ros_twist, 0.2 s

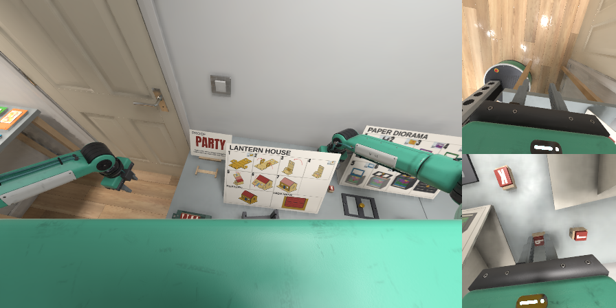R 548 -455 34, 0 0 -100, 16 99 0, 21. L 397 402 143, -1 0 -100, 98 -18 -1, 42. Base. Head 0 58. Camera 124 0 812, 53 0 -85, 0 -100 0

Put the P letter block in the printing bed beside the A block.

right_twist: {linear: {x: -0.008, y: 0.005, z: 0.089}, angular: {x: 0.00, y: 0.00, z: 0.00}}
right_gripper: {position: 0.012}
left_twist: {linear: {x: 0.000, y: 0.000, z: 0.000}, angular: {x: 0.00, y: 0.00, z: 0.00}}
left_gripper: {position: 0.042}
cmd_vel: {linear: {x: 0.000, y: 0.000}, angular: {z: 0.00}}
head: {pan: 0.00, tilt: 0.00}
